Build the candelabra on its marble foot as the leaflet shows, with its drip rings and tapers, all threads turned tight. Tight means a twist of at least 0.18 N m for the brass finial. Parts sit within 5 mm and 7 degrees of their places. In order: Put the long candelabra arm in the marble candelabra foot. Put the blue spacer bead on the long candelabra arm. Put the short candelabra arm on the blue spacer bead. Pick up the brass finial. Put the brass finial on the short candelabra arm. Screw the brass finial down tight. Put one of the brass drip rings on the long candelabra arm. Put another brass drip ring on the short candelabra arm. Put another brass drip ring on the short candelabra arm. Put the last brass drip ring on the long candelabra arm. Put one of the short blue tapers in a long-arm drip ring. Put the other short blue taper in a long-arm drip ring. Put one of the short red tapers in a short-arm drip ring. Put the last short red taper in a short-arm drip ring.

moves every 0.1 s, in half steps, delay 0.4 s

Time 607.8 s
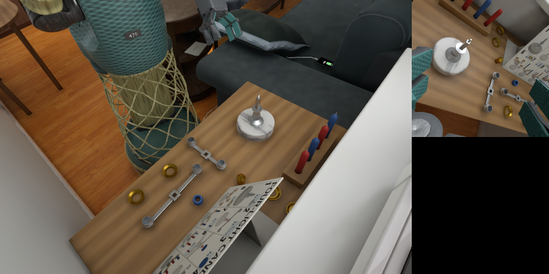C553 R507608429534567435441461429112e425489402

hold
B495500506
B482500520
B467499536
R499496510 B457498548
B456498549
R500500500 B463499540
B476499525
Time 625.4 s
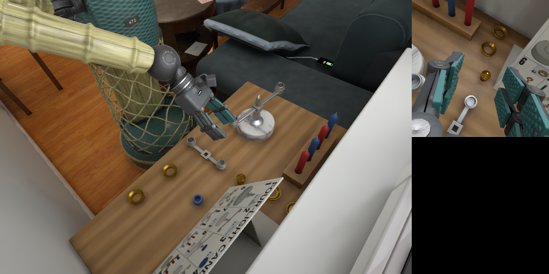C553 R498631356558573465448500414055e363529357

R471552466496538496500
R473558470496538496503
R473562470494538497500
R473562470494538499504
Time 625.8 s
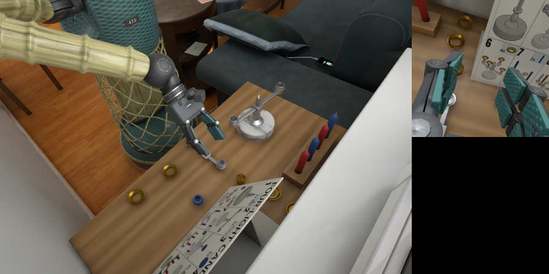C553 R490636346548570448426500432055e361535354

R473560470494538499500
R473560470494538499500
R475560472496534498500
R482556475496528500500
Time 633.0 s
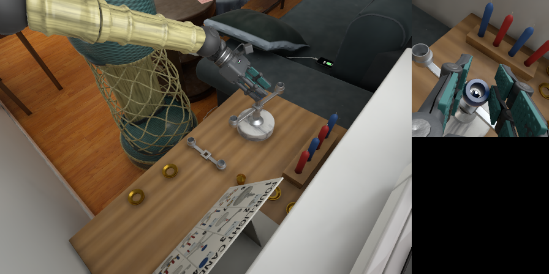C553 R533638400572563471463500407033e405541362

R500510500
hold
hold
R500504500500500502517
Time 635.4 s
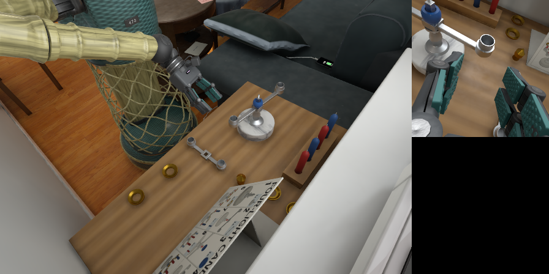C553 R489645392562564455441500419053e374546351

R493550462500508500500
R496532478
R499514492
R500504500
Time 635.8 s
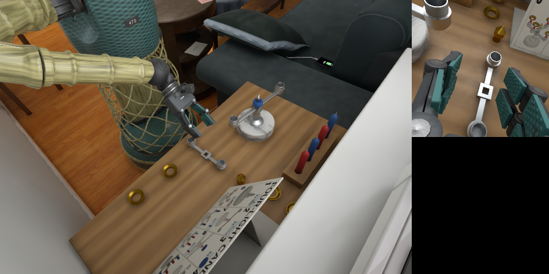C553 R483660377556565449433500426056e369557347

hold
hold
hold
hold
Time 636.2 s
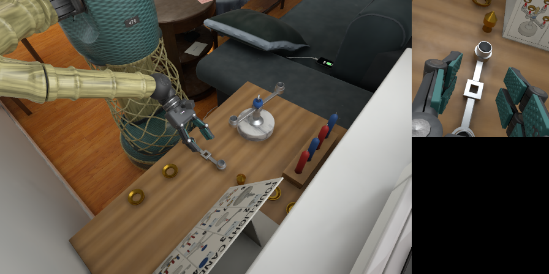C553 R482666372555565448431500428056e369560347

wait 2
R504508500
R508520495500502500497
R509528491
R509532489500500500494
R507532491500500500500
R507528493500500500497
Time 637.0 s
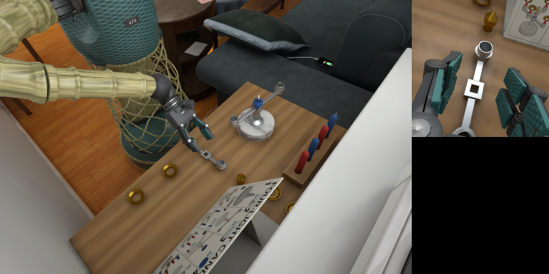C553 R483668372555565448431500428056e371562347

R507522493
R506516495
R502508498
hold
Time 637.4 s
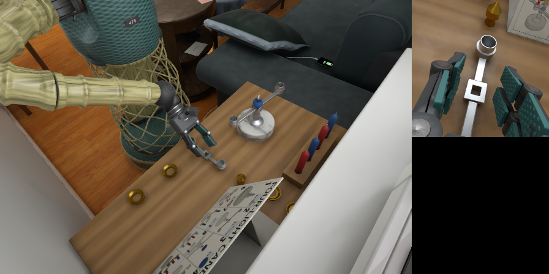C553 R485674370554565447430500428045e373567346

hold
R500498500500502500476
hold
hold
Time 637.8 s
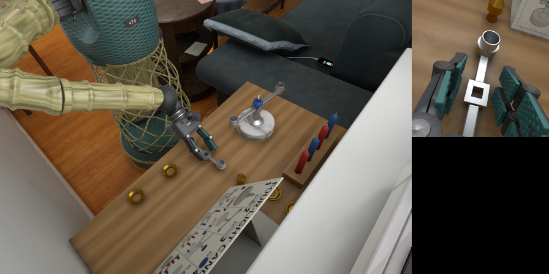C553 R486677369555565448431500428044e374569346

hold
hold
hold
R502482502
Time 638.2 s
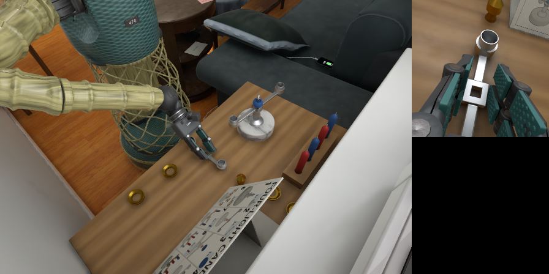C553 R486677369554565447430500429029e374569346

R504462504
R509438507e503450510
R515422511500502500500
R523406516500504500500
R528398520500504500500
R532396521500504500500
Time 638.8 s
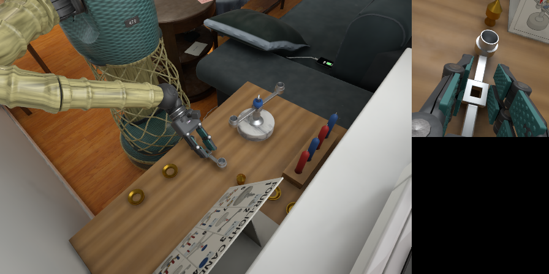C553 R486672370554566447430500429029e374563347

R532396521500506500500
R532398521500506500500
R536400523500504500500
R545416528500504500500
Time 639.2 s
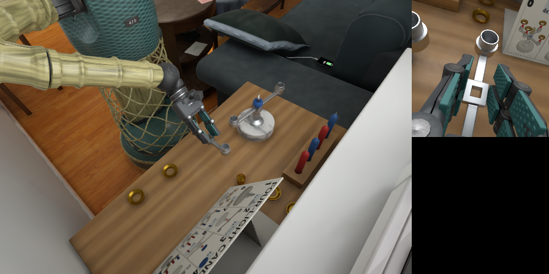C553 R491651373553565446428501430029e376548351

R555438537498504500500
R572464546498504498500
R583484555500504500500
R590498560500504500500
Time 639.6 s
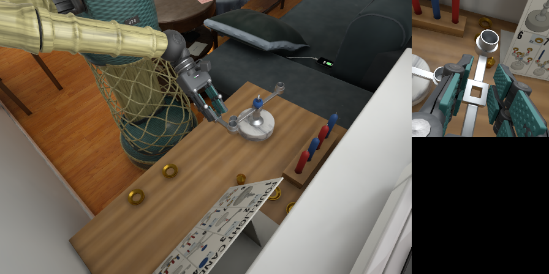C553 R498630378551566444426501433029e380534357

R590504560500504498500
R579518553500504498500
R564530545
R543534530500502498500
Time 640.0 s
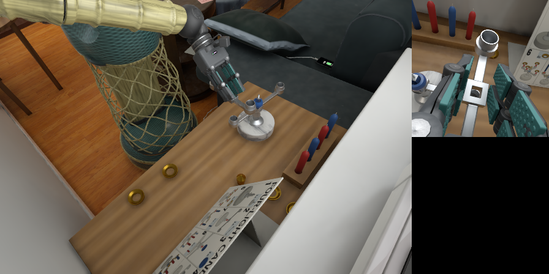C553 R514623389549566442423500436029e400531365

R524532518
R509520507
R502508502
hold
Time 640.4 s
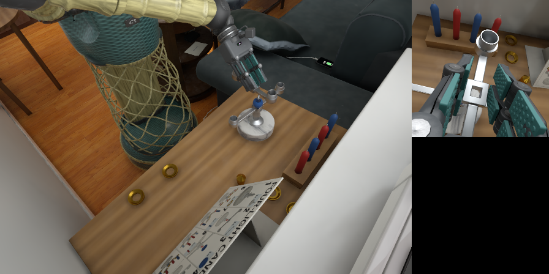C553 R529627399547566441422500438029e416534371

hold
hold
R500500496498500500500
R501504492
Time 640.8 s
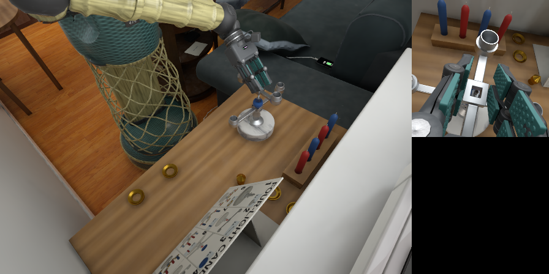C553 R533632402547565441421501438029e421538372

R503510492498500500500
R501516494
R500520496
R500522498
R500522500
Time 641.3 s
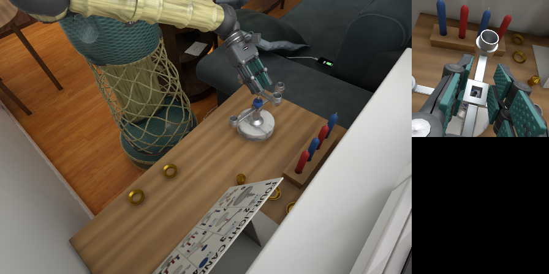C553 R533633401547565440421500438029e421538372

R500520500
R500518500
R500514500
hold
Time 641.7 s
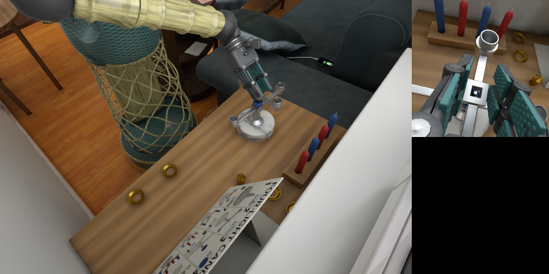C553 R533637400547565440421500438029e423541372

hold
R500502500500500500516
hold
R500500500
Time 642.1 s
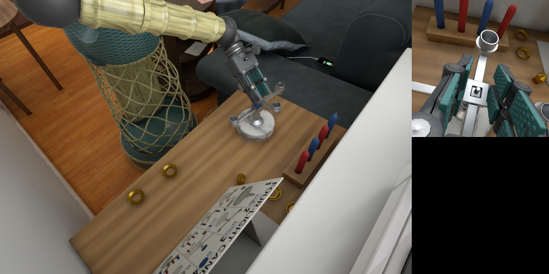C553 R533641400547565440421500438029e424543371

hold
R500496502
R498482504
R496464504
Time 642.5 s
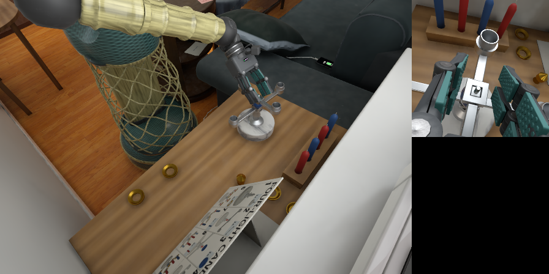C553 R533641400547565440421500438046e424543371

R496442502500498500500
R496434500500496502500
R495442492502490504500
R495462484506484505500
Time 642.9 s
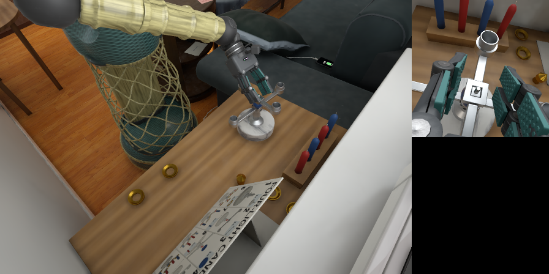C553 R533638400547564440421500438046e422541372

R491490471511476509500
R489514463511470511500
R489524461511468511500
R489526463511466513497
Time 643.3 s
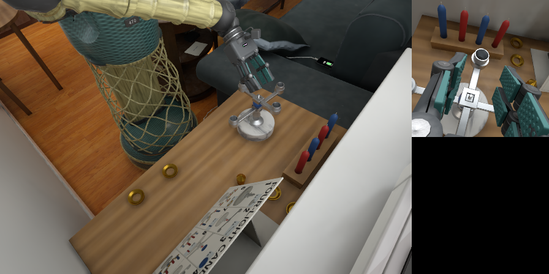C553 R532626399549566443425500434046e414534370

R487524465509466515497
R487524463509466515500
R489524461509468515500
R489524463507468513500
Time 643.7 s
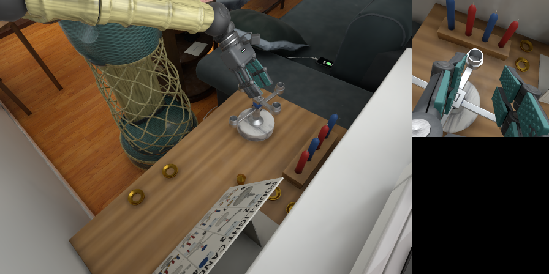C553 R530629391554574461441499419046e401536362

R487524463505466516500
R487524463505466516500
R487524461503466516500
R487526461502466518500
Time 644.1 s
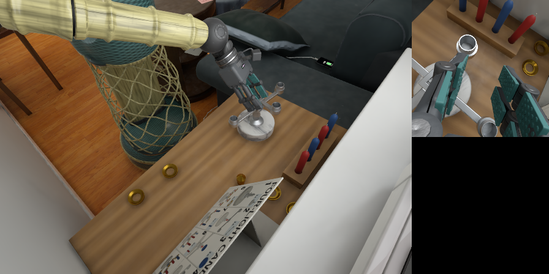C553 R527634383552583479463500407043e393538359

R487526463502466518500
R487524463501466516497
R487524463499466516500
R487524463497466516500
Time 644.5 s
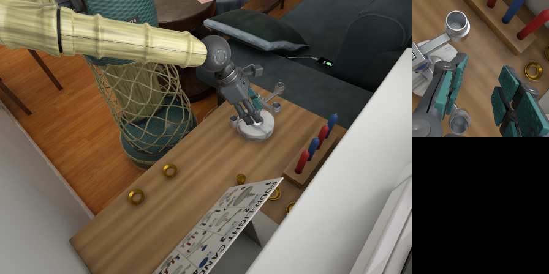C553 R524639375545589494488499401043e389544355

R487526463495466516500
R487526461495466516500
R487524461495466516500
R487524461493468517500
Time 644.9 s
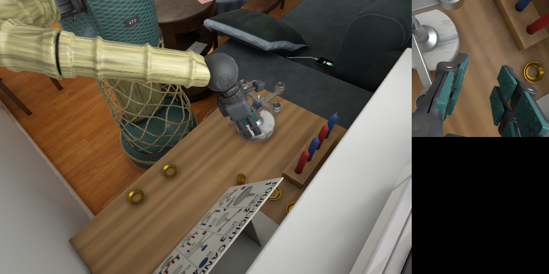C553 R522645366534594504514500401040e389553352

R489524463491468517500
R487524463491466515497
R487524461491466515497
R487524461491468513500
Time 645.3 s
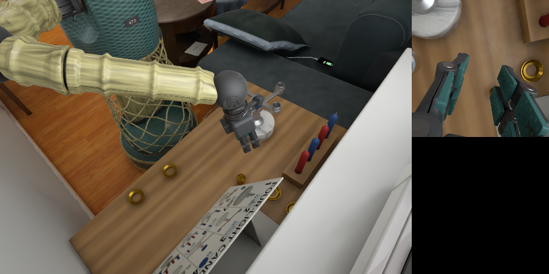C553 R519650357520598508539500408040e393559352

R489528465491470513500
R489530467489474511500
R492530477491480507500
R495526486494488505500
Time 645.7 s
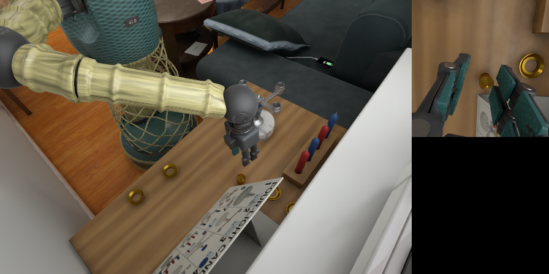C553 R516656349507600506561500420037e398563353

R497516494498494502500
R500506498
hold
hold
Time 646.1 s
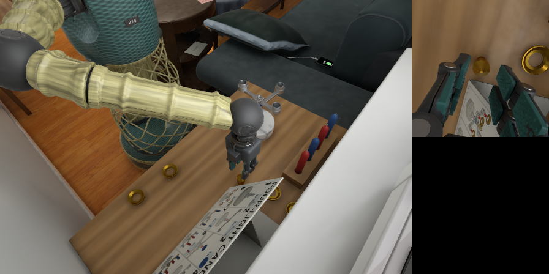C553 R514662343501600500573500432037e401565353

R500510500
R500524500
R500534500
R502538500500500498500
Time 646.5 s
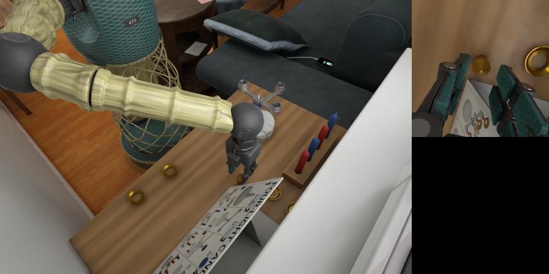C553 R514664342500600500575500434037e402566354

R502536500
R500534500
R500526500
R500518502
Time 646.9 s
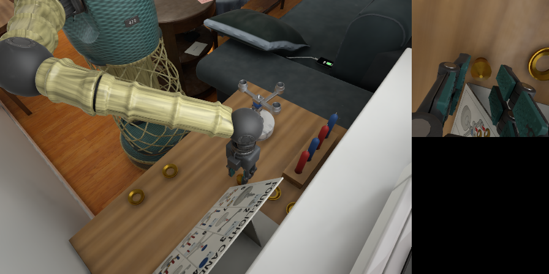C553 R514669342500600500575500433037e402569354

R500508502
hold
hold
R500498500500500500482
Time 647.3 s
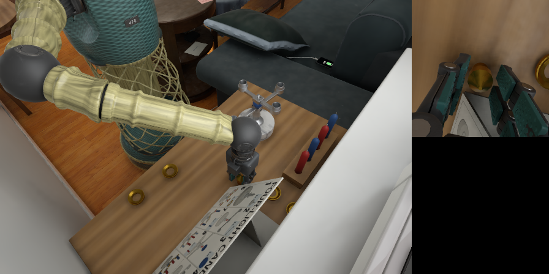C553 R514676342500600500575500434037e403573353

hold
hold
hold
hold
hold
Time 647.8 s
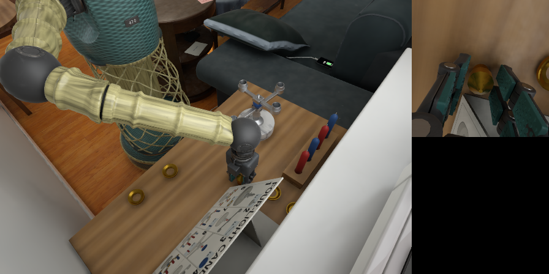C553 R514677342500600500575499434029e403573353

R500484502
R500464504500502500500
R503438508500506500500
R505420516500510500500
R508408521500514500500
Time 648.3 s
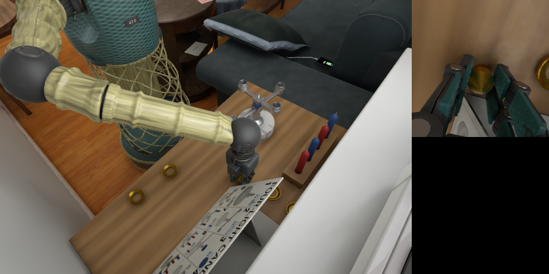C553 R514676342500600500575499434028e403573353

R508400527500518500500
R511398531500520500500
R511396533500522502500
R511396533500522502500
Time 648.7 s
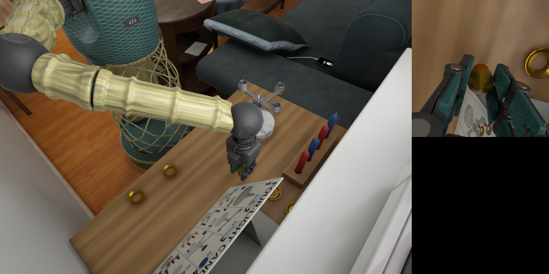C553 R515660345501600499570499428028e401563354

R511400533500522500500
R516416545500520500500
R521434558502520500500
R527460576500522502500
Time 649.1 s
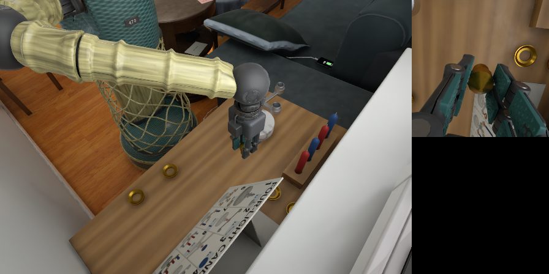C553 R517638352500600499557499418028e400550357

R530480590500522502500
R533494600500520500500
R535498599500520500500
R533502602502520500500
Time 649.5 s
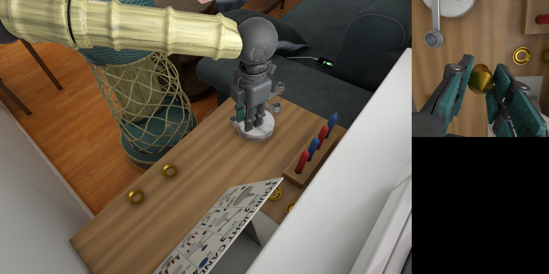C553 R521623364500600499543499410028e403540362

R533504598502522498500
R527516580500520498500
R519528561500516500500
R511536535502512500500
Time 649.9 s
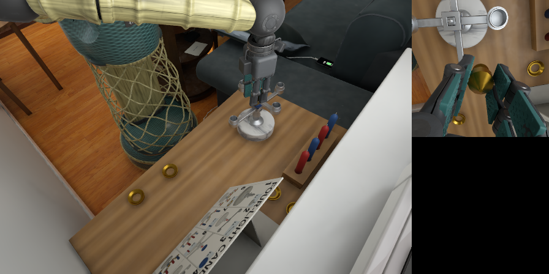C553 R528623386500600499529499404028e413536368

R505534514502508500500
R500520504
R500506502
hold
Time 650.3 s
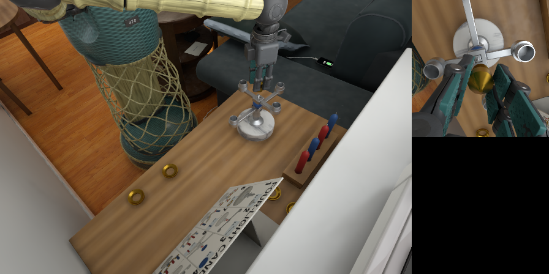C553 R532629400500600499516499401028e421536373

hold
hold
hold
R500504500
